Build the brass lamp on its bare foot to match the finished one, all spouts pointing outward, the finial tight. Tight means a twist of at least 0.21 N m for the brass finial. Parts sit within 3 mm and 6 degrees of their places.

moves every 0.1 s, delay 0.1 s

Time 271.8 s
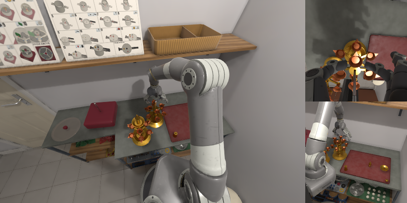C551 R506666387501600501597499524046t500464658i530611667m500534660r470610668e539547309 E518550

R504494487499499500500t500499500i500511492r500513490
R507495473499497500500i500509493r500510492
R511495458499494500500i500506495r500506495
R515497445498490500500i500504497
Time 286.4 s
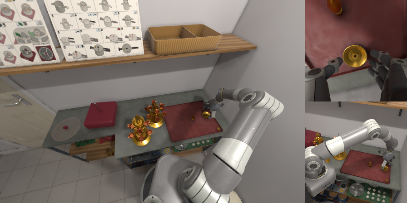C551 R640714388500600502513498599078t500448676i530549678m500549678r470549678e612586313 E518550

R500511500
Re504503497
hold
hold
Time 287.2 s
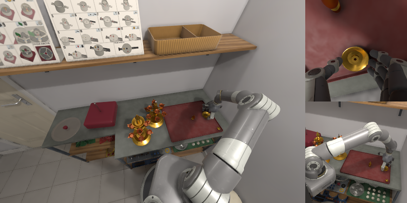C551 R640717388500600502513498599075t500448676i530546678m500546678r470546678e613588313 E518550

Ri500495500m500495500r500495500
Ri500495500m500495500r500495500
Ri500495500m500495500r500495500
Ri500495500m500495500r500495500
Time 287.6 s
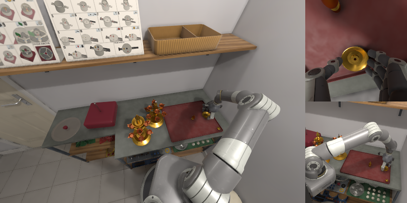C551 R640717388500600502513498599072t500448676i530540678m500543678r470540678e613588313 E518550

Ri500495500m500494500r500495500
Ri500495500r500494500
Ri500495500m500494500r500494500
Ri500495500m500494500r500494500
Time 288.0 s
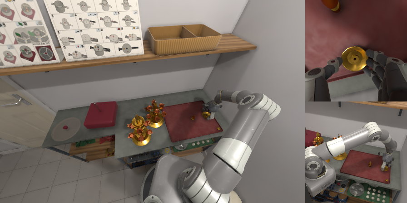C551 R640717389500600503513497599068t500448676i530535678m500539678r470534678e613588313 E518550

Ri500495500r500494500
Ri500495500m500499500r500494500
Rt500504500i500498499m500497499r500498499
Rt500512499i500495498m500494498r500494498
Rt500521497i500491497m500489498r500490497
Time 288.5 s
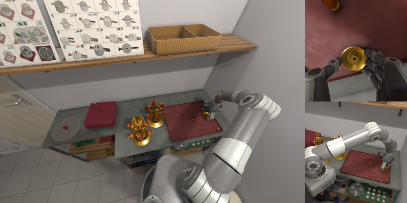C551 R640717389500600503513497599066t500448676i530531678m500537678r470529678e613588313 E518550

Rt500522497i500489497m500488498r500489497
hold
hold
R500495500t500516497
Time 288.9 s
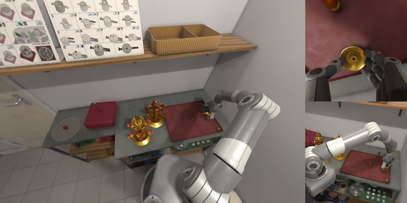C551 R640717388500600502513498599056t500455675i530528678m500535678r470527678e613588313 E518550

R499485499
R496468499501499501500
R491455498501497502500
R481447494500496504500
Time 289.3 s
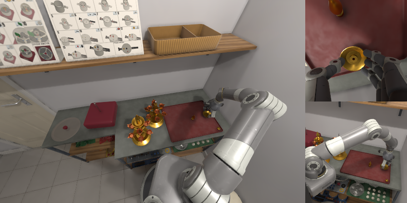C551 R638705388499600503511497599056t500455675i530528678m500535678r470527678e611579309 E518550

R471445490500495505500
R463446487500496506500
R458449486500498506500
R455452485499499506500
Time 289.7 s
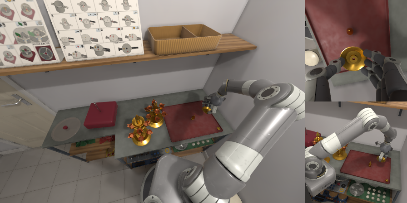C551 R623682383491600504506496600056t500455675i530528678m500534678r470527678e606561299 E518550

R452455484499500505500
R450457485499502504500
R448459485499503503500e474469478
R446462487499503502500
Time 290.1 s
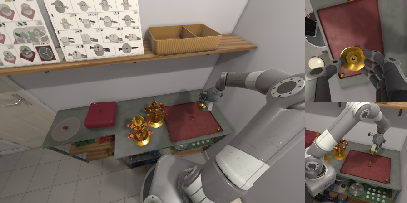C551 R601663376486599504508497600056t500455675i530528678m500534678r470526678e594545289 E518550

R444464488499503501500
R441466490499503500500
R439469492499504500500
R439472495499503499500
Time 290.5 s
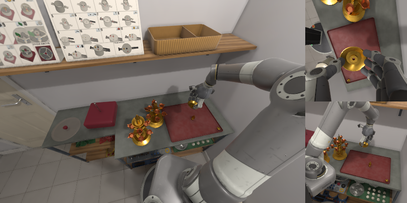C551 R576648371487599505514497599056t500455675i530528678m500534678r470526678e579534281 E518550

R438475497499502498500
R436478499498502498500
R434481501498501497500
R435485504499499497500
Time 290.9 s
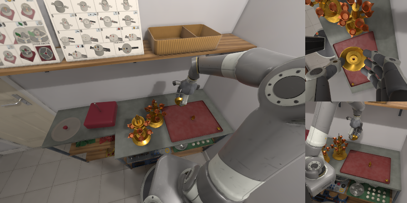C551 R548638370492600503516498599056t500455675i530528678m500534678r470526678e566530278 E518550

R435488507499498497500e488504515
R435493510499497496500
R439497511500496496500
R449502510500496497500
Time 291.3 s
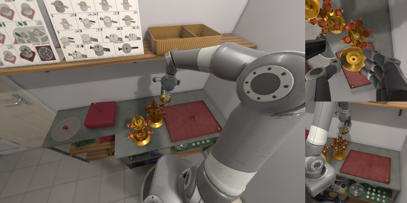C551 R519635374498600502512498599056t500455675i530527677m500534678r470526678e559532287 E518550

R463506508500496498500
R481510505
R494511502
R500506500
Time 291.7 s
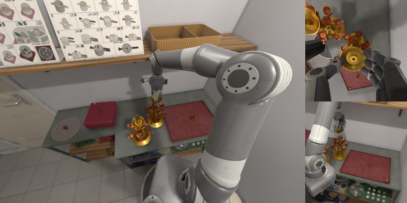C551 R509639376500600501509499600056t500455675i530527677m500534678r470526678e556536295 E518550

hold
hold
hold
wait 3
R500504502
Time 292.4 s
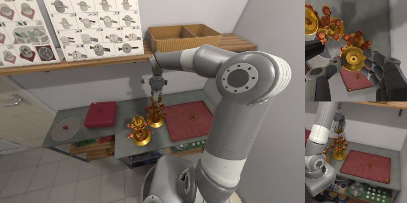C551 R509639376499600502509498600056t500455675i530527677m500534678r470526678e556536295 E518550

R500509504
R500512503
R500513501
R500516499
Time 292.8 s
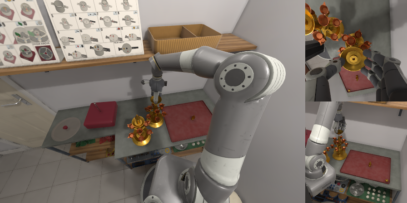C551 R509644377500600502509498600056t500455675i530527677m500534678r470526678e556538298 E518550

R501520500
R501519501
R500515500
R500508499
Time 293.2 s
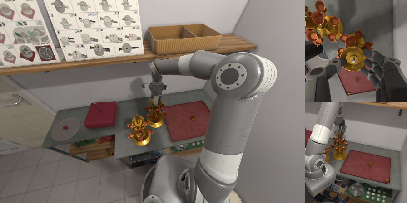C551 R509652377499600502509499600056t500455675i530527677m500534678r470526678e557540301 E518550

hold
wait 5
Rt500514497i500495498m500493498r500495498
R500499500t500506500i500506500m500502500r500506500
R500498500t500496501i500518501m500512501r500514501
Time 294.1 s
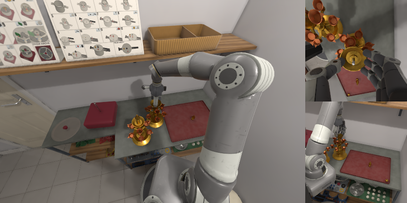C551 R509653377500600502509498600056t500456675i530528677m500534678r470527678e556540301 E518550

Rt500492501i500520501m500515500r500515501
R501498501t500490500i500516500m500513500r500518500
R501498500t500492500m500506500
Rt500496500m500502500
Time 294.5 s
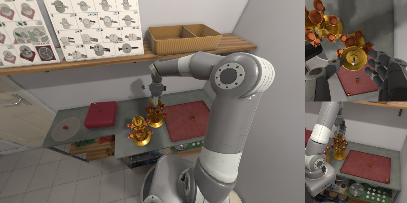C551 R509653377499600502509498600076t500449676i530547678m500548678r470545678e557540301 E518550

R500499500t500499500
R500499500t500501500
R500498500
R500495499
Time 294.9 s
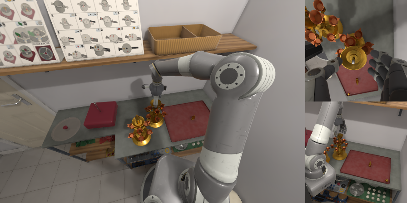C551 R509652377499600502509498600079t500447676i530549678m500549678r470549678e556540300 E518550

R500492500
R500491500e502498498
R500491500e502499498
Re501499498
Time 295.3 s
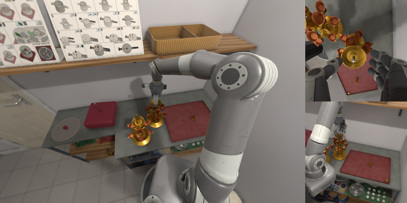C551 R509649377499600502509498600079t500448676i530549678m500549678r470549678e557539299 E518550

hold
hold
hold
Rt500499501i500504501m500502501r500504501
Rt500490503i500520501m500512502r500517501
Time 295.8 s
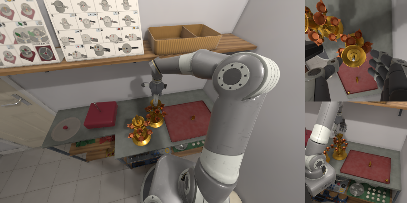C551 R509648377499600502509498600079t500448676i530550678m500550679r470550678e557539299 E518550

R500499500t500473503i500549495m500526502r500548495
Rt500467501i500560485m500530501r500561485
Rt500470497i500547482m500528497r500549482
Rt500483497m500517497
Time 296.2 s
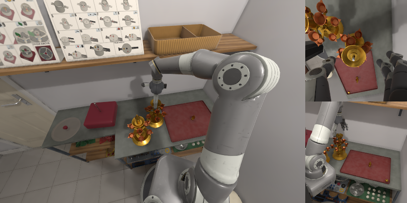C551 R509648377499600502509498600143t500416679i530610668m500582680r470610668e557539299 E518550

Rt500491498i500511492r500512491
Rt500496498i500507495r500508494
Rt500498499i500505496
R505501499500501500500t500508499i500504497m500492500r500504497
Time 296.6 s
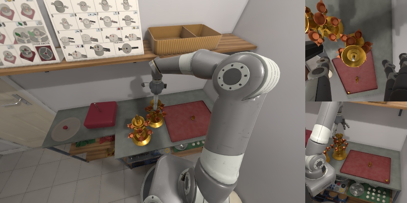C551 R509648377499600502509498600153t500408676i530622659m500590678r470623658e557539299 E518550

R512502498500504499500t500511500m500488500r500501499
R525504496500510499500t500511499m500489499
R540508493501517500500t500509499m500490499
R555511491501523500500t500507500m500489500
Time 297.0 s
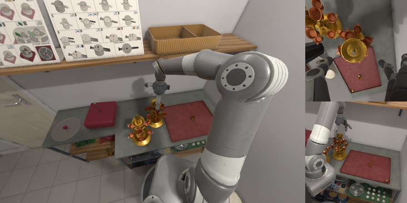C551 R520650376501600502524497597132t500421676i530624657m500576678r470624657e559536295 E518550

R563513488501527499500t500507500m500488500
R566515487501530499500t500506500m500487500
R567516487500531499500t500507499m500488500e514496487
R567516487500531499500t500507499m500488500e515498491
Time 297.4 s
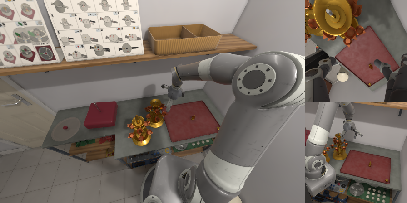C551 R549656371503600503564496577109t500428676i530624657m500561678r470624657e565533288 E518550

R567517487501531499500t500508499m500488500e513499494
R566518487501531498500t500509500m500488498e513501497
R566518487500531498500t500509500m500488492
R567519487500531499500t500510500m500488487
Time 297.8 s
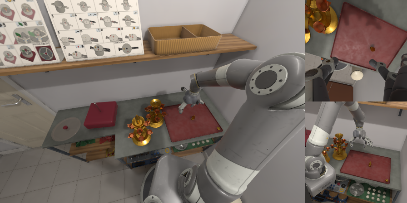C551 R578664365505600501592495539085t500438676i530624657m500545675r470624657e571534287 E518550

R566521487500531499500t500510500m500487485
R565522487500530498500t500510500m500489490
R565523488500530497500t500510497m500491495
R565524489500530498500t500512491m500498499
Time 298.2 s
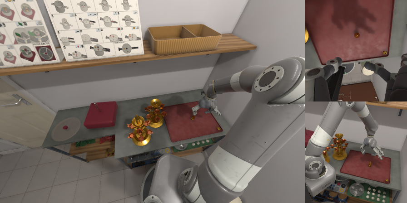C551 R607674360507600498599493492059t500449675i530624657m500530661r470624657e580539291 E518550

R564525489500529498500t500512486m500497499e528520513
R563528489500527498500t500512485
R562531490500527498500t500511490m500498500
R560535492500525498500t500508495
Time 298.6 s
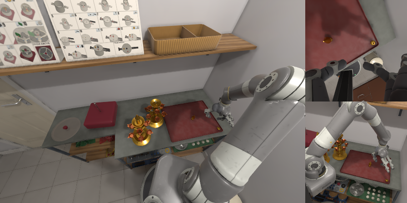C551 R635687355506600494586492450040t500465659i530624657m500528660r470624657e593550298 E518550

R556540493500523498500t500497504m500497499r500499501
R546544494500518498500t500499504i500495504m500490496r500495505
R531548496501512498500t500499500i500501500m500501500r500501500
R516542499501506498500t500502497m500503501e518530511
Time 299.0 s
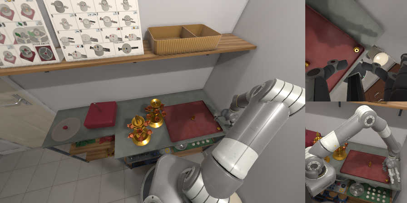C551 R655706352506600492569490428034t500466661i530622659m500522658r470623659e605567306 E518550

R506530500
R500516501501500499500t500504499m500502501
hold
hold
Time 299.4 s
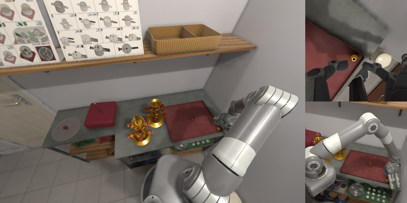C551 R657715352506599492567490426035t500469658i530624657m500527660r470624658e608573308 E518550

hold
hold
hold
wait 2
R500509500
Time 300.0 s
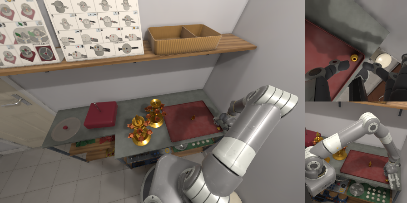C551 R657714352507599492567490427034t500470658i530625657m500527660r470624658e608572308 E518550

R499517500
R499520500
R500518500
R500511500
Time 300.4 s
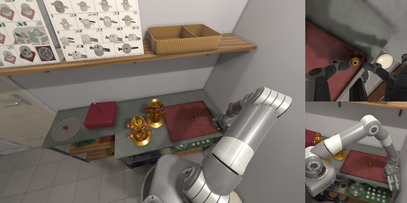C551 R657722352507599492567490427034t500470658i530625657m500527660r470624658e610578310 E518550

hold
hold
hold
Rt500504500m500495500
hold
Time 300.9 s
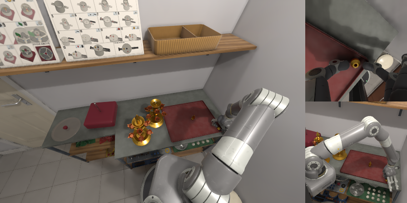C551 R657723352507599492567490427032t500471658i530625657m500526660r470624658e610578310 E518550

Rt500504500m500495500
Rt500504499m500495500
Rm500495500
Rt500503499m500495500
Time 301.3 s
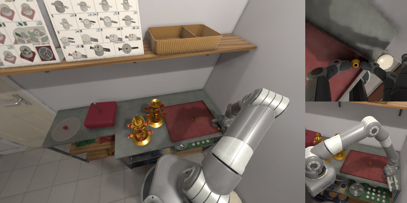C551 R657723352507599492567490427021t500476658i530625657m500520660r470624658e610578310 E518550

Rt500503500m500499500
Rt500500499i500499501m500497498r500500499
Rt500501498i500495505m500495497r500498502
Ri500493506r500496503
R500496500t500503499i500493506m500494498r500497502
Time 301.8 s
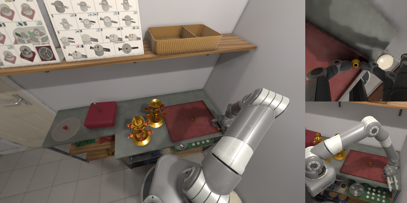C551 R657723352507599492567490427020t500475657i530621660m500519660r470620661e610578310 E518550

R500490500t500504499i500494505m500493497r500497503
R497477499500498500500i500493505r500498501
R492463497500495500500t500506498m500492497r500499501
R480454495501489499500i500495503m500491496r500496503
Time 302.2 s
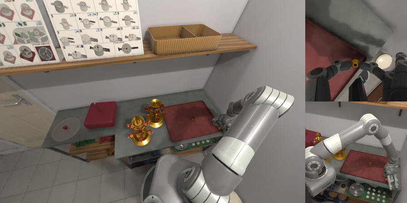C551 R655714351507600493570490429020t500475658i530612667m500518660r470614666e607570307 E518550

R465452492502482499500t500507497i500493504r500493505e476451475
R453454491502477500500i500492505m500489495r500495503e473451470
R448458492502475500500i500492505r500497502e471455470
R446461494501474501500i500492505r500496502
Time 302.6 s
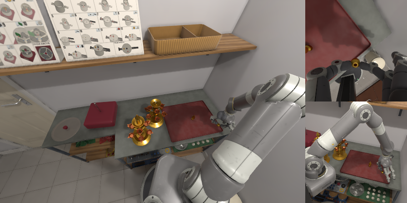C551 R637694348510599500589491455020t500476658i530604672m500518660r470608670e595549295 E518550

R445462496501474501500i500494503r500495503
R444463498501475502500
R443463500500476502500i500498501r500495502
R444464503499477502500i500497501r500496502
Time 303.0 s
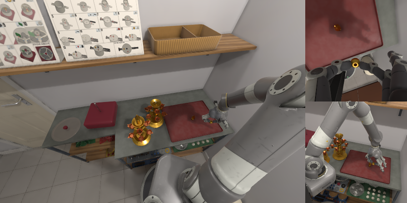C551 R612677347509599505599492491020t500476658i530598675m500518661r470603673e580535282 E518550

R443465506499477502500r500496502
R443465507499477502500r500495502
R443465509499477502500
R442467511498477502500
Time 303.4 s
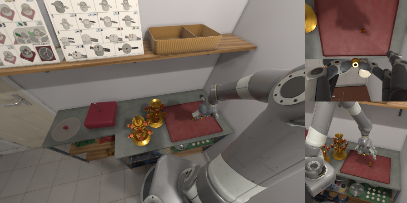C551 R588662349506600507596493526020t500476658i530595676m500518661r470596676e567528272 E518550

R442468514498477502500i500499500r500498501
R442469516498477502500
R441470517498478502500
R441472519498478501500
